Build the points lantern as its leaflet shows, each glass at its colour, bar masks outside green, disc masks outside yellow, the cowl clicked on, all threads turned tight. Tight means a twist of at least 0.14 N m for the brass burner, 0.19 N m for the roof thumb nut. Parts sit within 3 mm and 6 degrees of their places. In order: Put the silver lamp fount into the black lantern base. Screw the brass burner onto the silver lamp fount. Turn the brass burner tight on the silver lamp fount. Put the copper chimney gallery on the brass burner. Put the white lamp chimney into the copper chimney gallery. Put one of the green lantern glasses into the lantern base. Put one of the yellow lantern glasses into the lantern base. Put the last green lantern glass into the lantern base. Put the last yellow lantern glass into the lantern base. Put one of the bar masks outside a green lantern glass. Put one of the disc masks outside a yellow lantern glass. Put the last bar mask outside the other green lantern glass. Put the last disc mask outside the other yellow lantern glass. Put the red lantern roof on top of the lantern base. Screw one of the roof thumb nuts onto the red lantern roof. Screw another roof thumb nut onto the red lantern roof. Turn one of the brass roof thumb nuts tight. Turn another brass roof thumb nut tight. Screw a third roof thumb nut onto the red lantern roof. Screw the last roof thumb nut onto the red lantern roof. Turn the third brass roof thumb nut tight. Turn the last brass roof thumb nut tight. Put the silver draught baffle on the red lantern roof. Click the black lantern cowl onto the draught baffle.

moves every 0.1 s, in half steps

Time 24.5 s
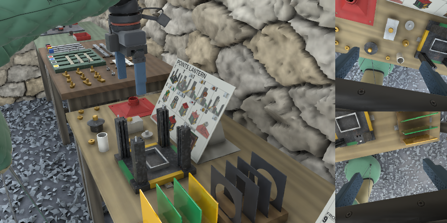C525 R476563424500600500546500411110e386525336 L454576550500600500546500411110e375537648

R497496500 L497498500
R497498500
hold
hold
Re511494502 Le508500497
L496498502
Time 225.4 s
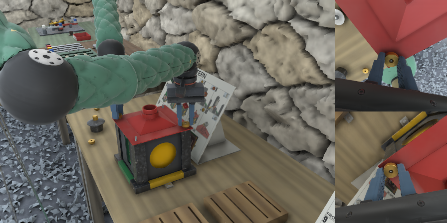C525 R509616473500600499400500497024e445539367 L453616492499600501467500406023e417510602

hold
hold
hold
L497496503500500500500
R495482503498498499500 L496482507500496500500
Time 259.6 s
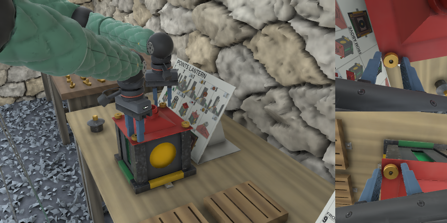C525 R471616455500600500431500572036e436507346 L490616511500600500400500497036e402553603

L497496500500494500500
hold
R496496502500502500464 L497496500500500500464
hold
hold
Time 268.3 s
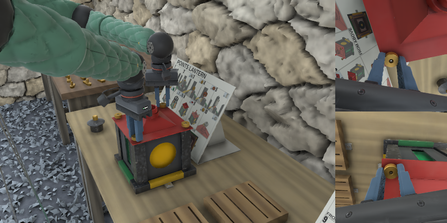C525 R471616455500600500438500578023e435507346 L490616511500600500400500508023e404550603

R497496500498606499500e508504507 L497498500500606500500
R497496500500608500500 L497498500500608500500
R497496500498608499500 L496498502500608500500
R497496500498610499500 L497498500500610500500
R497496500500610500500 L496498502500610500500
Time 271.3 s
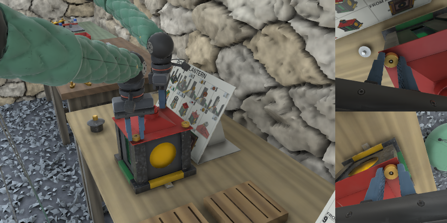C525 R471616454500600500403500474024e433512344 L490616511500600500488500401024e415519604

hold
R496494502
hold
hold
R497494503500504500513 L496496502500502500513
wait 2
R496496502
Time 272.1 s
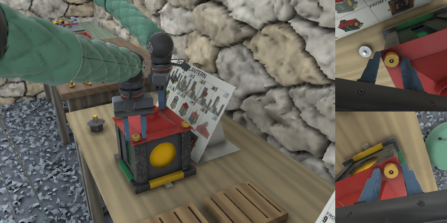C525 R471616455500600500403500476037e433512345 L490616511499600500487500401037e415519605

R495488496 L497488500
R494472489 L496472502
R488462468 L488456514
R477460438 L472446532
R470468413 L459466549
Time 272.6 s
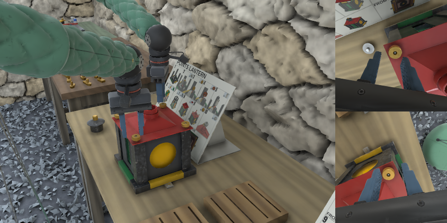C525 R469610448500600500403500476037e427505339 L488609514500600500487500401037e414514610

R468478406 L449508559
R473490418500500500513 L451552556
R480494440 L463576548500500500500
R489496467 L471588539
R496498486 L474588533
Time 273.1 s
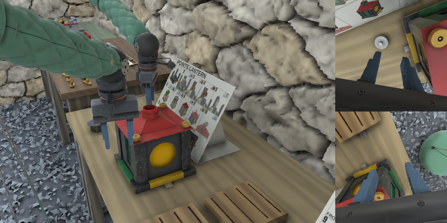C525 R463607429500600501403500476050e413492329 L477622527500600500487500401037e406520621

L474586530
L474582530
L476568524
L480548517
L488526511
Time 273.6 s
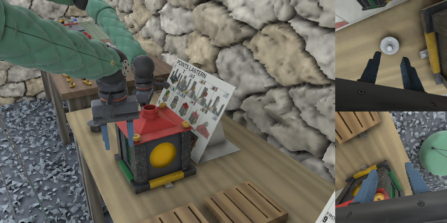C525 R464607429500600501403500476050e413492329 L472642533500600500487500401037e402531623

L496510505
L499500502
hold
hold
hold
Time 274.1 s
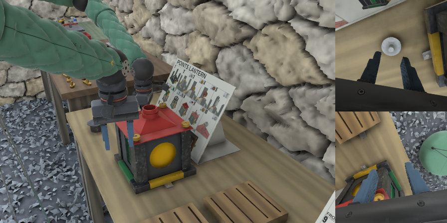C525 R464607429500600501403500476050e413492329 L472644534500600500487500401037e401532623

L497512500
L497528500
L496540499
L498542499
L497540500
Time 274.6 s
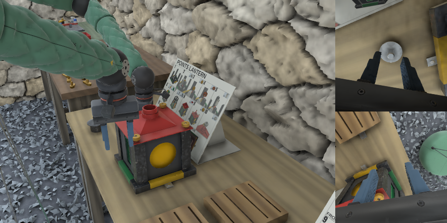C525 R464607429500600501403500476050e413492329 L472653534500600500487500401037e401537621

L497532500
L499518502
L497508500
hold
hold
L499498502500500500463
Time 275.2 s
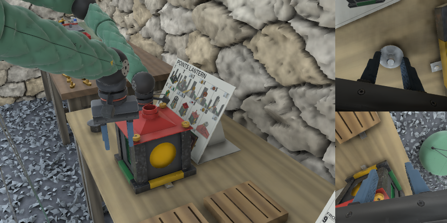C525 R464607429500600501403500476050e413492329 L472657534500600500487500401037e401540619

hold
hold
L497496500
hold
hold
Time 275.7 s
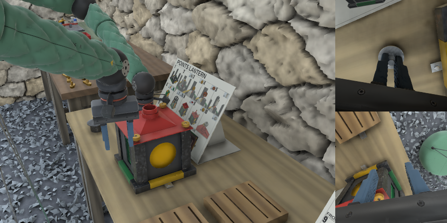C525 R464607429500600501403500476050e413492329 L472657534500600500487500401012e401540619

L497492500
L497476500
L498454496
L499426489
L502402480
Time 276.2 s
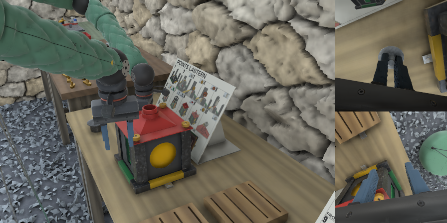C525 R464607429500600501403500476050e413492329 L472646532500600500487500401012e402535621

L502394473
L503392466
L503394463
L505394461
L506394457
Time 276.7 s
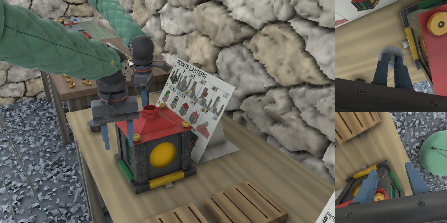C525 R464607429500600501403500476050e413492329 L474621524500600500487500401012e406520621

L507398450
L508412436
L512422423
L513434413
L514442408
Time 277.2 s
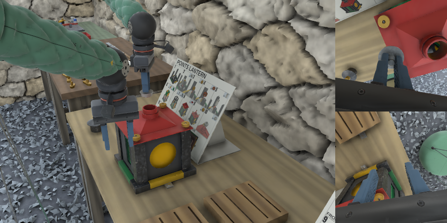C525 R464607429500600501403500476050e413492329 L477597503499600500487500401012e414510610

L513456403
L512468404
L511480424
L507490450
L501496477
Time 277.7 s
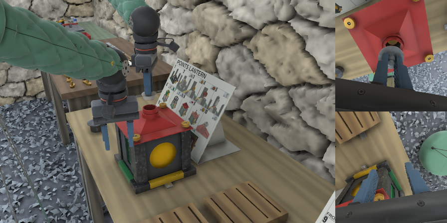C525 R464607429500600501403500476050e413492329 L481592483499600500487500401012e421508593

hold
hold
hold
R497498500 L497510500
L497526500
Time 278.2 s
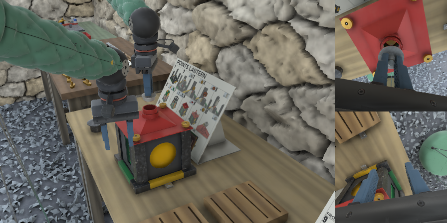C525 R464607429500600501403500476050e413492329 L481594482499600500487500401012e421508591

L499534502
L499530502
L499522502
L496518502
L496516502
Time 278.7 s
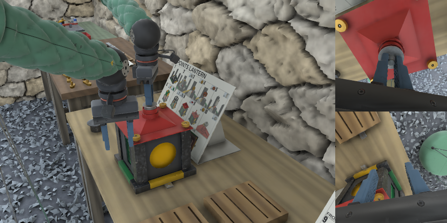C525 R464607429500600501403500476050e413492329 L481601483500600500487500401012e421513590

L496516502
L497508500
L497500500
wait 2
L497498500500500500514
hold
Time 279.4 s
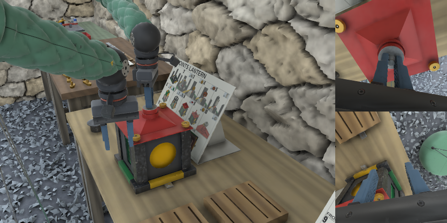C525 R464607429500600501403500476050e413492329 L481603483499600500487500401016e421514590

hold
hold
L495486503
L491470508
L477462523
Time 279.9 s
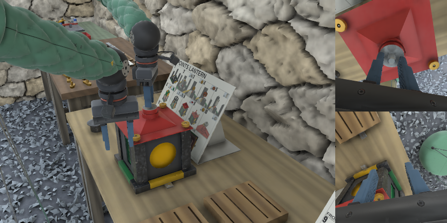C525 R464607429500600501403500476050e413492329 L480601483499600500487500401026e421513591

L455464546
L439484566
L431512573
L431534573500500500516
L434540570
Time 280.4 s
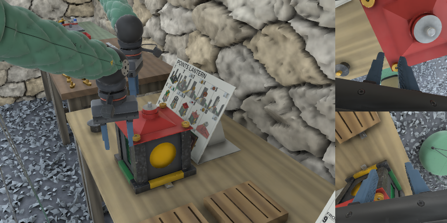C525 R463607429500600501403500476050e413492329 L466600499500600500487500401026e414510610

L432542571
L431542570
L434542570
L432542571
L431544573
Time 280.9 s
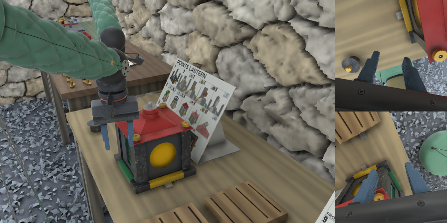C525 R464607429500600501403500476050e413492329 L449612518500600500487500401042e403515628

L430544574
L432542571
L432542571
L434542570
L434542570
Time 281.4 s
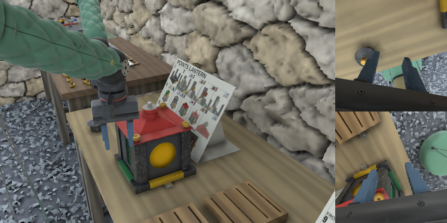C525 R464607429500600501403500476050e413492329 L431625537500600500487500401042e389519645

L434542570
L434540570
L444534558
L457526543
L476514524
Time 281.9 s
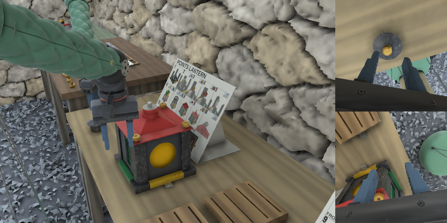C525 R463607429500600501403500476050e413492329 L417635553500600500487500401042e375523657

hold
L496498502
hold
hold
L497512503
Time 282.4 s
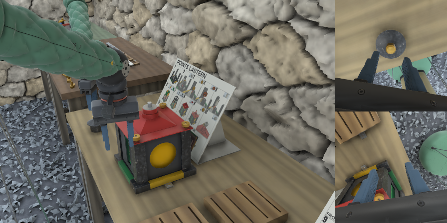C525 R464607429500600501403500476050e413492329 L416636554500600500487500401042e374523658

L496530502
L496542502
L497544500
L497540500
L497532500
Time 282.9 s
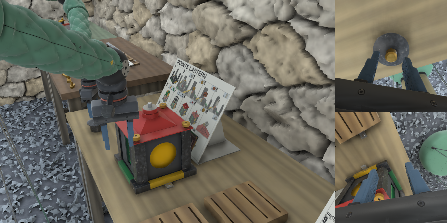C525 R464607429500600501403500476050e413492329 L415646554500600500487500401042e374529656

L497520500
L497510500
hold
hold
L499498502500500500460
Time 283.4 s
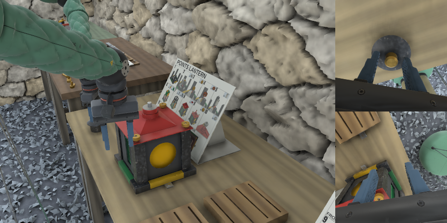C525 R464607429500600501403500476050e413492329 L415649554500600500487500401042e373531655

L497498500500500500460
L497498500501500498460
L497498500501500498477
L500494500
L501480498
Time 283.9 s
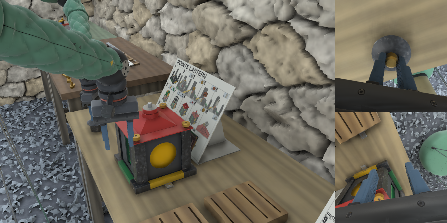C525 R464607429500600501403500476050e413492329 L416649554500600500487500401021e374531655

L507460492e517474496
L517438478
L531424461
L545422449
L551428441
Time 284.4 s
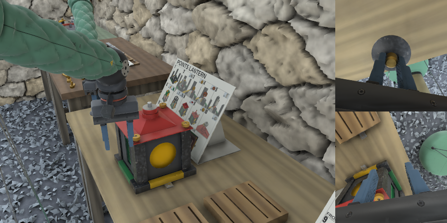C525 R464607429500600501403500476050e413492329 L424632545500600501487501401021e381523652

L557432438
L557434438
L554434438
L555432437
L554432438
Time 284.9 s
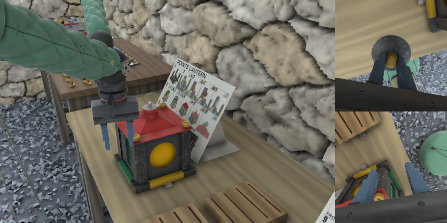C525 R464607429500600501403500476050e413492329 L438617530500600501487501401021e395516639

L554432438
L555434437
L555434437
L557434438
L557434438
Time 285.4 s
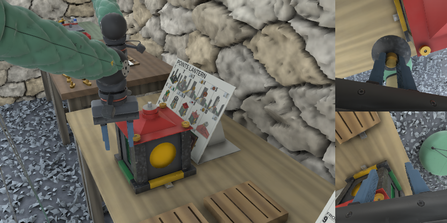C525 R464607429500600501403500476050e413492329 L455598511500600501487501401021e407508625

L557434435
L555434437
L558436437
L559442435
L561458431
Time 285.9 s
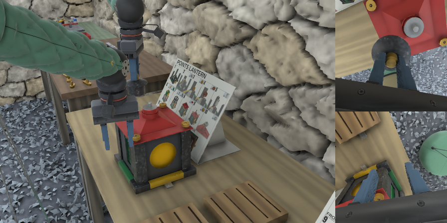C525 R464607429500600501403500476050e413492329 L471583493500600501487501401021e416502607

L559478432
L547492446
L530498465
L513498485
hold
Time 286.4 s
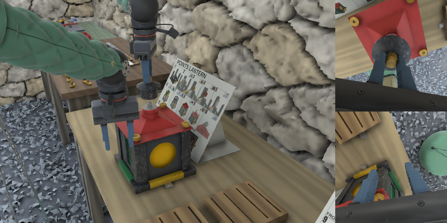C525 R464607429500600501403500476050e413492329 L481582483500600501487501401021e421502593

L497496503
hold
L497500500
L496516499
L496530499
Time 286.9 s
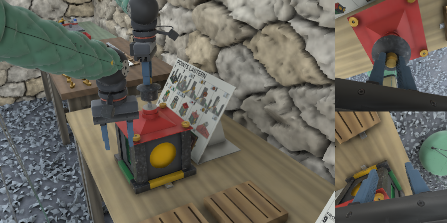C525 R464607429500600501403500476050e413492329 L480584483500600501487500401021e421503592

L497538500
L496534502
L496528502
L496522502
L496518502
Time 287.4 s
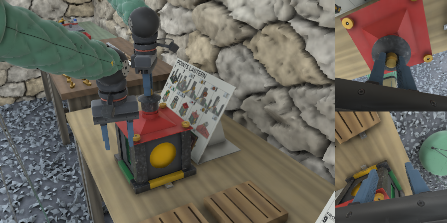C525 R464607429500600501403500476050e413492329 L480593483500600500487500401021e421508591

L497516500
L497508500
hold
hold
L497506503
L496512502
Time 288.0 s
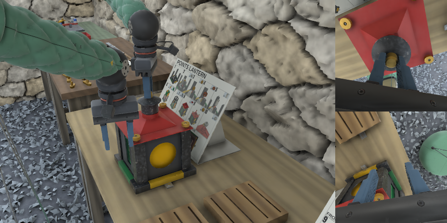C525 R464607429500600501403500476050e413492329 L480594482500600500487500401021e421509591

L496518502
L497522500
L499528502
L497532503
hold
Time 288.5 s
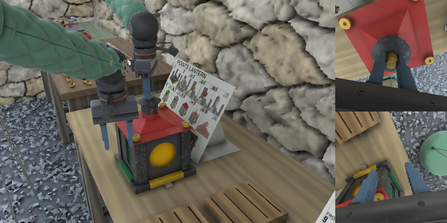C525 R463607429500600501403500476050e413492329 L480595482501600500487500401021e421510590

hold
L496518502
L496510502
L497502500
L497496500
L497494500
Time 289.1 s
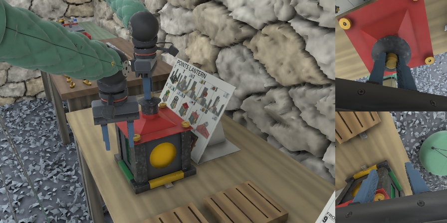C525 R464607429500600501403500476050e413493329 L480595483500600500487500401021e421509591

hold
hold
hold
L497494500500502500513
hold
hold
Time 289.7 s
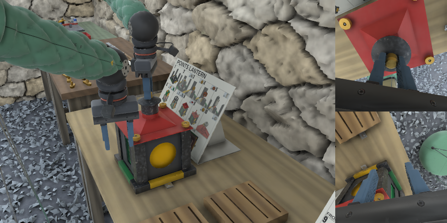C525 R464607429500600501403500476050e413492329 L480595483500600500487500401022e421509591

hold
L496494502
L496478502
L495458506
L481436518
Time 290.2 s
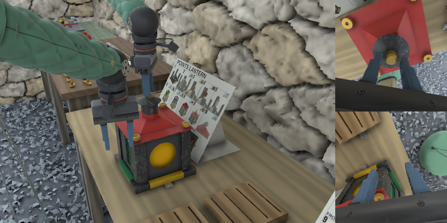C525 R464607429500600501403500476050e413492329 L480592482500600500486500401034e421507592

L467422535
L450430554
L438450568
L431464575
L434468572
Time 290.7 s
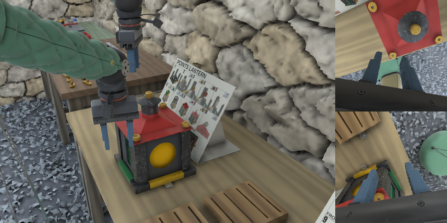C525 R463607429500600501403500476050e413492329 L468576497501600500486500401034e415497611

L448476556
L464484535
L481492515
hold
hold
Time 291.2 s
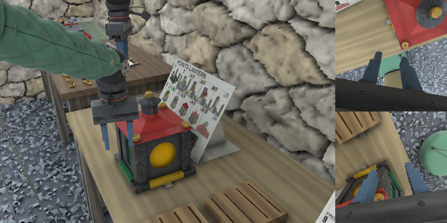C525 R464607429500600501403500476050e413492329 L460572506501600500486500401034e411494620

hold
hold
hold
L495498503
L495498503
